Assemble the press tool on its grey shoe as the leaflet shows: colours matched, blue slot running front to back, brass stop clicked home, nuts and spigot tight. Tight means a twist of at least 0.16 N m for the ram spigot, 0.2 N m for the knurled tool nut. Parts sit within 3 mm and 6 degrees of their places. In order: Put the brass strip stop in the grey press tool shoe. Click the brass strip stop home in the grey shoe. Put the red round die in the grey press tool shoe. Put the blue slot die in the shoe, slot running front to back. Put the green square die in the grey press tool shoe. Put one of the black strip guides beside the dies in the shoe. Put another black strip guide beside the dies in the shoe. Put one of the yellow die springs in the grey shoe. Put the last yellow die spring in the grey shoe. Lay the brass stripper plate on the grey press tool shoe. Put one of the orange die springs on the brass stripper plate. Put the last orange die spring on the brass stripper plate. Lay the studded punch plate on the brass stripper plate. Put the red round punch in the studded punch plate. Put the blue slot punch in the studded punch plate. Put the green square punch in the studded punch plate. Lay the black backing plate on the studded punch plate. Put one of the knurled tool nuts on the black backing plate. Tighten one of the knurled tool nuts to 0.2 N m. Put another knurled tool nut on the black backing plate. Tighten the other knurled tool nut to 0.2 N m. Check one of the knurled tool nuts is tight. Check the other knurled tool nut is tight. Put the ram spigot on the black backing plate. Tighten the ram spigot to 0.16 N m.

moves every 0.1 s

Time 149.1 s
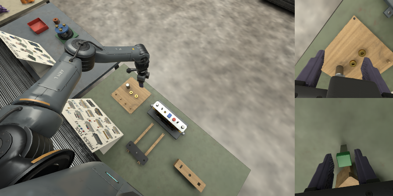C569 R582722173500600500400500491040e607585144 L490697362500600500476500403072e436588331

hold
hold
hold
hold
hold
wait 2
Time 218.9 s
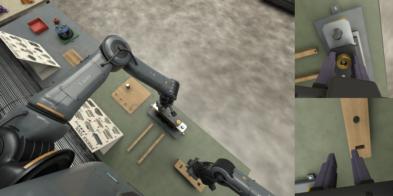C569 R562705223500600500431500428029e613591188 L525698311500600500591500541033e470579323

L500500500500450500500
L500500501500449500500
L501500500500449500500
L500500500500449500500
L500500500500449500500
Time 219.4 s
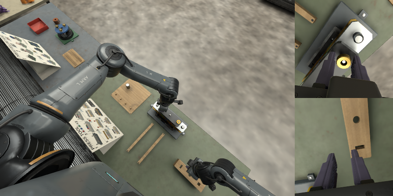C569 R562705223500600500431500428029e613591188 L525698311500600500527500596033e464588324

L500500500500448500500
L500500500500449500500
L500500500500449500500
L500500500501449500500
L500501500500449501500
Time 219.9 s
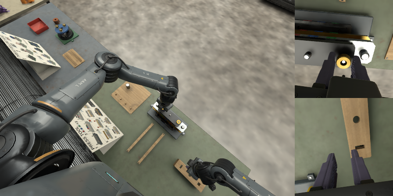C569 R562705223500600500431500428029e613591188 L525698311500600500428500569033e460596323

L500501500500449500500
L500500500500449500500
L500500500500449500500
L500500500500448500500
L500500500500448500500e500505498
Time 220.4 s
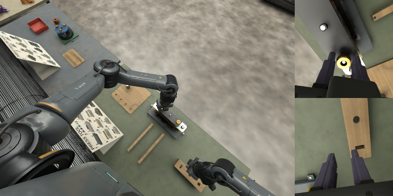C569 R562705223500600500431500428029e613591188 L525698311500600500402500478033e457604320

L500500500500449500500e501499500
L501500500500449500500e502496501
L500500500500449500500
L500500500500449500500e501500500
L499500500500449500500
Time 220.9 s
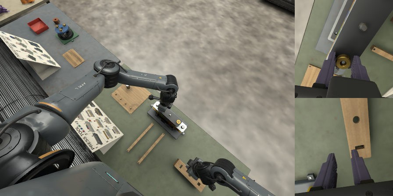C569 R562705223500600500431500428029e613591188 L525698311500600500463500407033e457603321

L500499500500449500500e501499501
L500501500499448500500
L501500500500449500500e501499500
L499500500500449500500e501497501
L501499501500449500500e501497501
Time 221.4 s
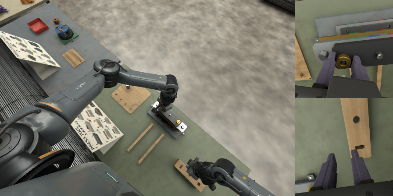C569 R562705223500600500431500428029e613591188 L525698311500600500556500417033e457603321

L500500500500452500500
L500500499500470500500
hold
L500500501500499500500
L500500501500500500467
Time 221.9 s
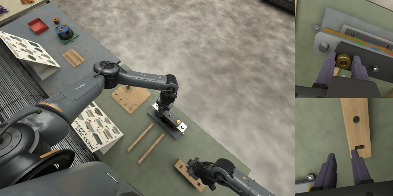C569 R562705223500600500431500428029e613591188 L525698311500600500582500443033e456605320

hold
hold
hold
hold
hold
L500500500500504500500
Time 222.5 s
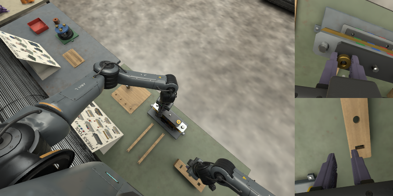C569 R562705223500600500431500428029e613591188 L525698311500600500582500443026e456605320

L500500500500523500500
L500500500500543500500e505487505
L500500500500552500500
L500500500500554500500
L500500500500554500500
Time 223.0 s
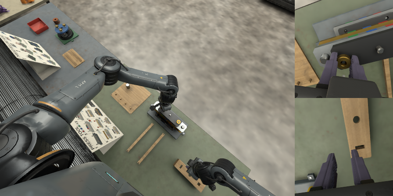C569 R562704223500600500431500428029e613591188 L525698311500600500531500405026e458599322

L500500500500554500500e507486503
L500500500500554500500
L500500500500554500500
L500500500500554500500e510484502
L500500500500554500500
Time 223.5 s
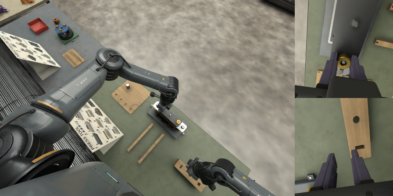C569 R562705223500600500431500428029e613591188 L525698311500600500435500424026e462591323

L500500500500554500500
L500500500500554500500e510483500
L500500500500554500500
L500500500500554500500
L500500500500554500500
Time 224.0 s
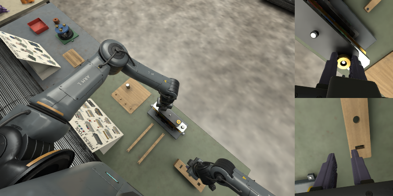C569 R562705223500600500431500428029e613591188 L525698311500600500404500527026e468583323

L500500500500554500500e505493499
L501500500500554500500e499500500
L501500500500554500500e499502500
L501500500500554500500e499501500
L501500500500554500500e499500500
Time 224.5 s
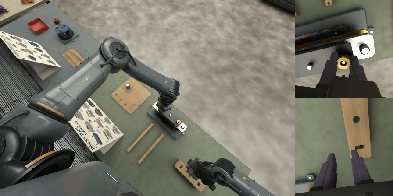C569 R562705223500600500431500428029e613591188 L525698311500600500464500593026e469581323

L501500500500554500500e499499500
L501500500500554500500e500498500
L501500500500554500500e500498500
L501500500500554500500e499498500
L501500500500554500500e499500500
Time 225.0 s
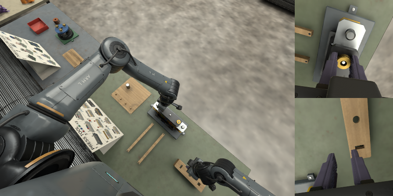C569 R562704223500600500431500428029e613591188 L525698311500600500569500572026e469581323

L501500499500554500500
L501500499500554500500
L501500499500550500500
L500500499500531500500
L500500499500511500500
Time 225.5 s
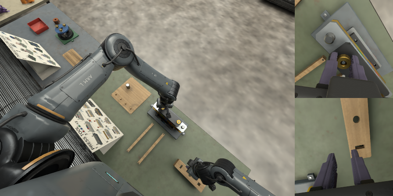C569 R562705223500600500431500428029e613591188 L525698311500600500600500493026e473576322

hold
hold
L501500500499500500510
L501500500499500500507
hold
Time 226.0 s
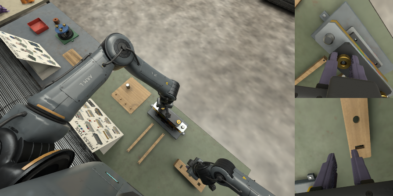C569 R562705223500600500431500428029e613591188 L525698311500600500600500491026e473576322

hold
hold
L499500500
L499500500500496500500
L500500500500477500500
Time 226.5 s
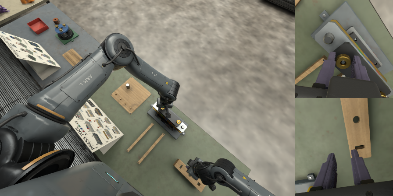C569 R562705223500600500431500428029e613591188 L525698311500600500600500492033e473576322

L500500500500457500500
L499500500501448500500
L500500500500447500500
L500500501500446500500
L500500501500446500500
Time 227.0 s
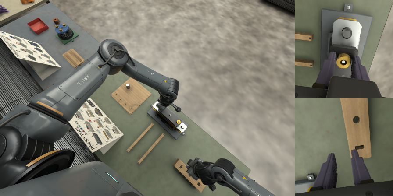C569 R562705223500600500431500428029e613591188 L525698311500600500572500569033e466584324

L500500500500447500500
L500500499500447500500
L500501500500446500500
L500501500500446500500
L500500500500446500500
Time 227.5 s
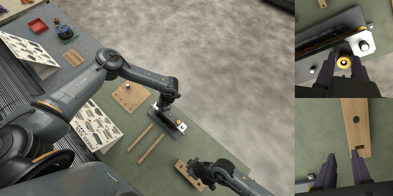C569 R562705223500600500431500428029e613591188 L525698311500600500469500595033e461593323

L500500500500447500500
L500500500500447501500
L500500500500446501500
L500500500500446500500
L500500500500447500500
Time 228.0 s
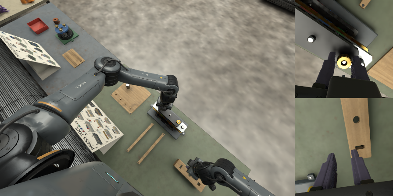C569 R562705223500600500431500428029e613591188 L525698311500600500403500523033e458601321

L500500500500447500500e497508497
L500501500500446500500e500502499
L500501500500446500500e500498501
L500500500500447500500e501500500
L500499500500447500500e500501500
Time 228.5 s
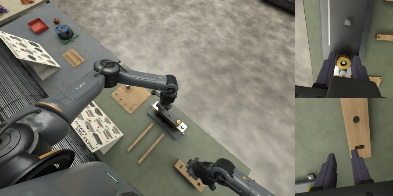C569 R562705223500600500431500428029e613591188 L525698311500600500429500429033e457603321

L500500500500446500500e500502499
L500500500500446500500e501499500
L500500500500446500500
L500500500500446500500e501500500
L499501500500446500500
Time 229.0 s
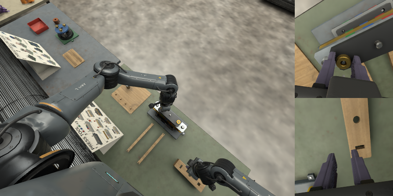C569 R562705223500600500431500428029e613591188 L525698311500600500524500403033e457604320

L501499501500447500500e501499500
L499500500499450500500
L501499500500469500500
L499501499500489500500e501500500
hold
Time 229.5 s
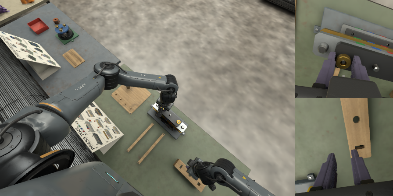C569 R562705223500600500431500428029e613591188 L525698311500600500580500440033e456605320

L500500501500501500467
hold
L500500500500500500500
hold
hold
